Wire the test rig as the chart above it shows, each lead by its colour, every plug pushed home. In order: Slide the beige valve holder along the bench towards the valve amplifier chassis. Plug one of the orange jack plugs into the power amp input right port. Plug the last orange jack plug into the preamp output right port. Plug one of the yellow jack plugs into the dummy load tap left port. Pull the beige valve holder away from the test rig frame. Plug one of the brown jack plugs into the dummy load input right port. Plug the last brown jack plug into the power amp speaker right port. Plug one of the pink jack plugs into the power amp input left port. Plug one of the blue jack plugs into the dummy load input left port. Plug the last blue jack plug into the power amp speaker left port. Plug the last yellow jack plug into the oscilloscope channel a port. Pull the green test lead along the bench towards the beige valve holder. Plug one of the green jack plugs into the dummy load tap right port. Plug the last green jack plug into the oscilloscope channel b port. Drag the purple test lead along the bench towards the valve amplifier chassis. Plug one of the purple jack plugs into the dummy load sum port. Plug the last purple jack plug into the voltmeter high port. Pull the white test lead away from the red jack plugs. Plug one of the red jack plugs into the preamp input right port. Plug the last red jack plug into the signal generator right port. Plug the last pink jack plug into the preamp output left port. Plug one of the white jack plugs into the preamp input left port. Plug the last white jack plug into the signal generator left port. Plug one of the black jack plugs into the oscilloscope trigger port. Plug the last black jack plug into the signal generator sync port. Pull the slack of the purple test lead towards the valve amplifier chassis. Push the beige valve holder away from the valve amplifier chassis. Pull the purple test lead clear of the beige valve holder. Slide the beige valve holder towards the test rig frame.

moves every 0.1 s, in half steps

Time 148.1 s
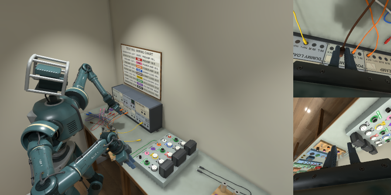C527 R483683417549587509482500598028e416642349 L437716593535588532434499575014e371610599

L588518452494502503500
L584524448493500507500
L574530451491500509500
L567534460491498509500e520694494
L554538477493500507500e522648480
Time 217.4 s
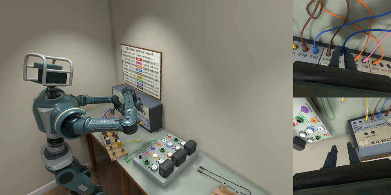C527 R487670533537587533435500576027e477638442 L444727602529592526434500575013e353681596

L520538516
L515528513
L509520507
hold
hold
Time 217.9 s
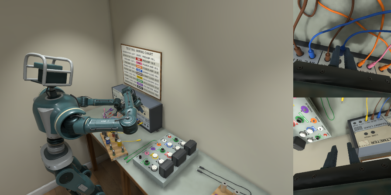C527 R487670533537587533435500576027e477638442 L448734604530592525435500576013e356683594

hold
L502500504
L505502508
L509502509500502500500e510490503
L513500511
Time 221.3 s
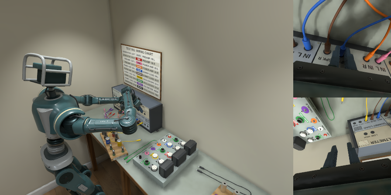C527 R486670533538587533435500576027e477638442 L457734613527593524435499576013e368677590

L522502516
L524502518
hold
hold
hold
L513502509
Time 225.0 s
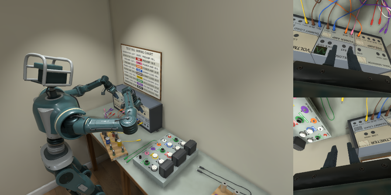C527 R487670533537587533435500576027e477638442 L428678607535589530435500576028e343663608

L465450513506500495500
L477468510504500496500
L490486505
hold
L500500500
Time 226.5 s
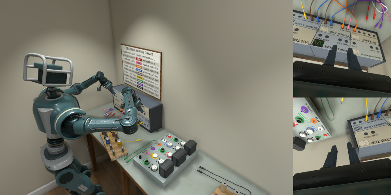C527 R487671534537587532436500577027e477638443 L422670609538587533435500576028e338660610

R489556507495512507500
R485574507495516509500
R481586510493518509500
R479592510493520511500e499532534
R479592510493522513500e497532536
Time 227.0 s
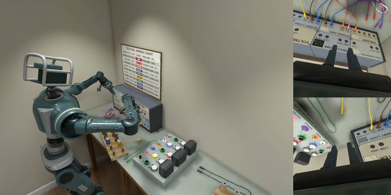C527 R482692536534592521448500585027e477646451 L422670609538587533435500576028e338660610

R481590510493520513500e495536537
R479592510493520513500e493542535
R479590510495520511500e491542533
R483588508497516508500e490540525
R486582505497512508500e490538519
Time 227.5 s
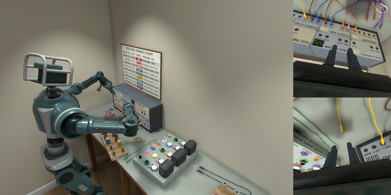C527 R477717539527596510465500594027e475657460 L422670609538587533435500576028e338660610

R492572503e491532513
R496564500500502502500
R498546500
R500528500
R500514500
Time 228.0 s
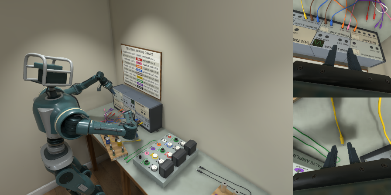C527 R476732539524597508468500595027e473664462 L422670609538587533435500576028e338660610

hold
hold
hold
hold
R508510501500502500500
R514524503500506500500
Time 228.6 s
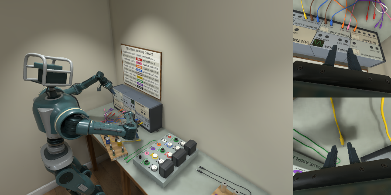C527 R477734539525597508469500595027e473664462 L422670609538587533435500576028e338660610

R516538505500508500500
R514546505500506500500
R510542503500504500500
R504532502
R502522500
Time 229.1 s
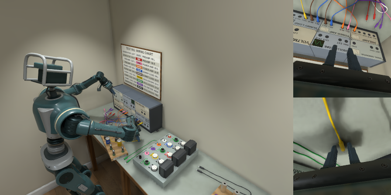C527 R480745540525597507473500596027e471669465 L422670609538587533435500576028e338660610

R500516500
R500510500
hold
hold
R500506500500500500473
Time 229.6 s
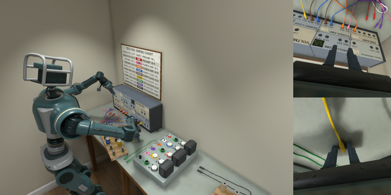C527 R480746540525597507473500596026e470670465 L422670609538587533435500576028e338660610

hold
hold
hold
hold
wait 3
R498494498 L494508505498500502503
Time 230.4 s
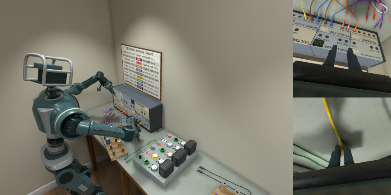C527 R480746540525597507473500596010e470670465 L422670609538587532435500576028e338660610

R496478498500498498500e508482495 L485516509495500507510
R494452499501498494500 L471526515491500511500
R487432495501496494500 L461534518489500513508
R485422493501496494500 L456540522487500515500
R487420495501494494500 L454542524485500515508
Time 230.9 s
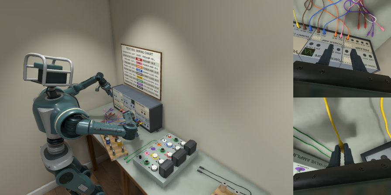C527 R477730539530595510470500595010e473664461 L412679614527593524435500576051e331662610

R484422495501490494500 L454542522485500515500
R476422496501486494500e511460489 L458538522487500515506
R470424497502480496500 L462536520489500513500
R464426499502474498500 L463534517489500513506
R460428500500470498500 L463532517489500513500
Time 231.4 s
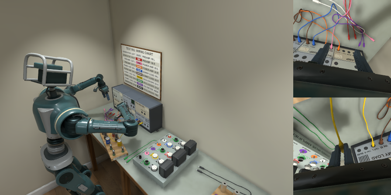C527 R469708538532593517452500588010e476654458 L401689620514598512435500576066e323663610

R460428498500470498500 L465530517489500513506
R460428498502470498500 L465530517489500513500
R460428500502470500500e503464494 L465530517491500511506
R462428502500474500500e502462502 L465530517491500511500
R462428505500482498500e501462514 L467528517491500513505
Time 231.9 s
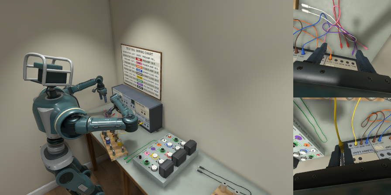C527 R458688538527593526431500572010e477645456 L392698624503600502435500576082e319664610

R461428510500488498500e498462522 L469528517491500511500e498502500
R461428514500494500500 L471526515491500509505e488492501
R463428513 L469526515491500511500e488490501
R465428513502498500500 L469524515491500511505
R463426515 L471524515491500511500
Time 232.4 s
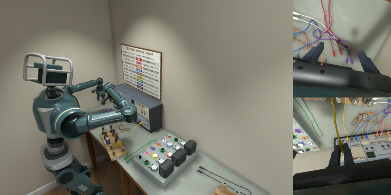C527 R447668541527592528427500568010e476634464 L383705629492599493435500576093e316663610

R463428515500498500500 L471524515493500509505
R465430515 L473524515493500509500
R469436513e482448524 L473522513493500509500
R477452508502498500500e485454511 L481518508495500509500
R484470505 L486510505497500506500
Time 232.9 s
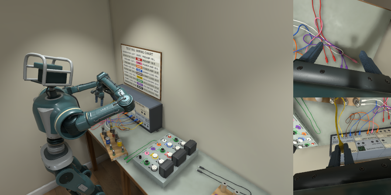C527 R439652544526592529426500567010e471622472 L377711632484598487435500576098e316664609

R494486503500500500500 L496504502498500502500
R498496502
hold
L500500500
hold
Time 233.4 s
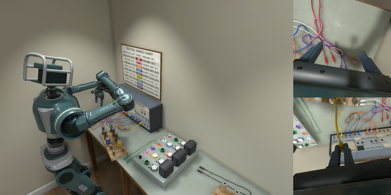C527 R438650544527592529426500568010e470620473 L376711632484598487435500576098e316664609

B501501501
B507503509
B516507521
B520509526
B515506518
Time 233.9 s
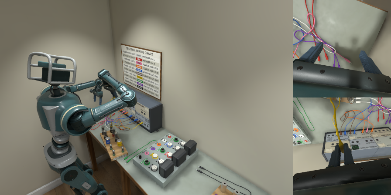C527 R438651556525592530422500563010e473620484 L371711640485598486430500572098e312664613

hold
hold
hold
R500500502
hold
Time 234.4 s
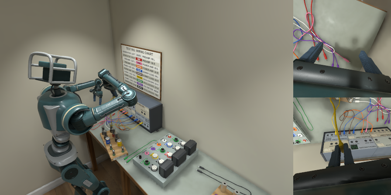C527 R438651557525592530422500563010e474620487 L370711640485598486430500572098e312664614

hold
hold
hold
hold
R503508512
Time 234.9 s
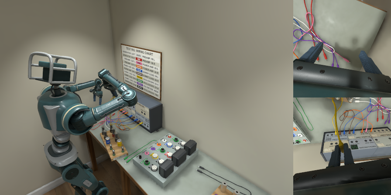C527 R438651557525592531422500563010e474620487 L370711640485598486430500572098e312664614

R506518526
R512530545
R516540561
R517548571498500502500
R519550573
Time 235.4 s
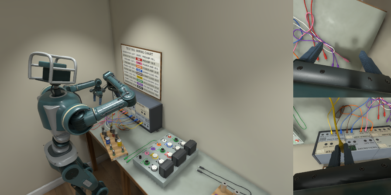C527 R442661572524593529422500563010e472625495 L370711640485598486430500572098e312664614

R517554573500502502500
R515558573503504506500
R509566572503508510500
R504572570503510516500e477538538
R502576570506512518500
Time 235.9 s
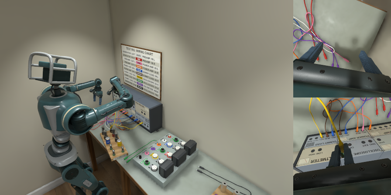C527 R444679592517594529427492568010e466635506 L370711640485598486430500572098e312664614

R500578568508514519500
R502576562508512517500
R505568554507510513500
R512558541505508510500
R517550531
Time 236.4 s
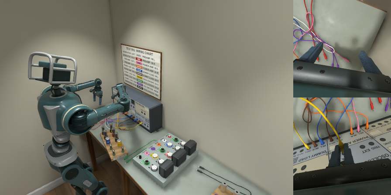C527 R446697606508594532436480574010e459648514 L370711640485598486430500572098e312664614

R518544522502502502500
R518538516
R513526511
R509518507
hold
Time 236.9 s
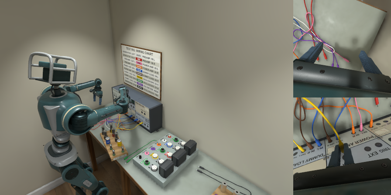C527 R450705610507594533436479574010e455653517 L370711640485598486430500572098e312664614

R502502502
R500500500
hold
R500500500
R504500504
R507500507
R509500509500498500500
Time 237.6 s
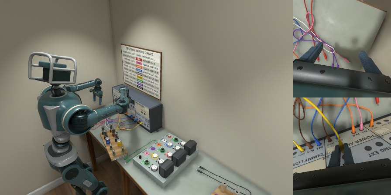C527 R451706611507594533436479574010e454653518 L370711640485598486430500572098e312664614

R513500511
R515500515
R515498515
R518498516
R522500518
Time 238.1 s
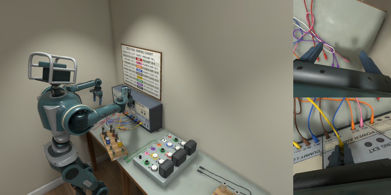C527 R454706614506594532436479574010e450652521 L370711640485598486430500572098e312664614

R520500516
R520500516
hold
hold
R517500512
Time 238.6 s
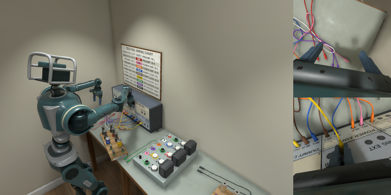C527 R456705615506595531436480574010e447652523 L370711640485598486430500572098e312664614

R519500514
R522500516
R522500518
hold
hold
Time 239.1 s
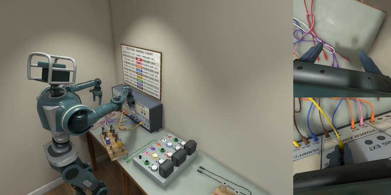C527 R456705615505595530436480574010e445651525 L370710640485598486430500572098e312664614

R511500507
R500500498e536498477
R498500496
R498498498502500498514
R498498498
